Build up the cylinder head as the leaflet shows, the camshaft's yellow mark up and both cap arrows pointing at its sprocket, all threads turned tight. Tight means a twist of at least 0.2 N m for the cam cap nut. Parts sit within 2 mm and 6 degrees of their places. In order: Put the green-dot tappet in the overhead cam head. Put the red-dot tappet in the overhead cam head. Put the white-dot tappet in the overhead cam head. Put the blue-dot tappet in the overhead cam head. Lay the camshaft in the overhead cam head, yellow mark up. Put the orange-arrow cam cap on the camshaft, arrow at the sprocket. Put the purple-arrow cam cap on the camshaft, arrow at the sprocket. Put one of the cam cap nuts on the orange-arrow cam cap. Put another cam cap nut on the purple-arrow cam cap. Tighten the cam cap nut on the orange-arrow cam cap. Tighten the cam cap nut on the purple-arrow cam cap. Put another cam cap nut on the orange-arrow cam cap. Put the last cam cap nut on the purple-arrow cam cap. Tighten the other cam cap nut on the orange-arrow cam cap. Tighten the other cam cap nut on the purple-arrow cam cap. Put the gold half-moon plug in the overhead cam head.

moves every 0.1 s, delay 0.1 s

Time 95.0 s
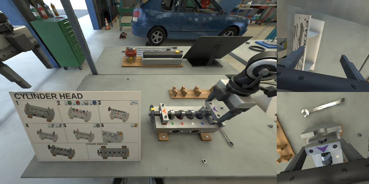C547 R581587302499600500500500400084e628527247 L418547312500600500500500600094e376514257 E500547

R500507500
hold
hold
R500500500500500500511
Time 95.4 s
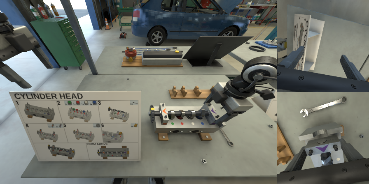C547 R581590302499600500500500400084e628528247 L418547312500600500500500600094e376514257 E500547

hold
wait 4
L500499501
Re500501501 Le501501501
R500499500e500506500 L500499500e502505502
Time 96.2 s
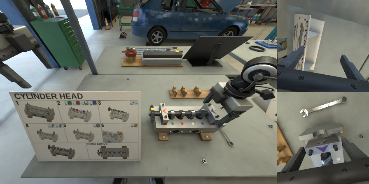C547 R581590302499600500500500400095e628528247 L418547312500600500500500600094e376514257 E500547

Re500511500 Le502509502
Re500514499 Le503511503
R500500500e500515500 Le503511503
Re500515500 L500500500e503510503
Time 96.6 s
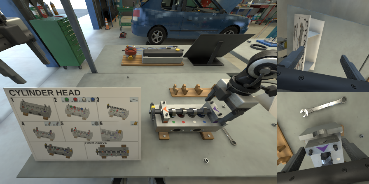C547 R581585302499600500500500400095e628526247 L418542312500600500500500600094e377512258 E500547

Re500512501 Le503508503
R500501500e500509501 Le502507502
hold
hold
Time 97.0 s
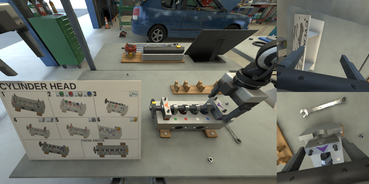C547 R581579302499600500500500400095e628526247 L418536312500600500500500600094e378509259 E500547

hold
hold
R500487500 L500501500
R503476502500499500460
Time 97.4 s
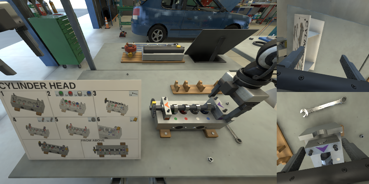C547 R581576302499600500500500400095e628525247 L418536312500600500500500600094e378509259 E500547

R518479509500496500460
R535491518500493500460
R551509529502492498465
R551530527500489499500
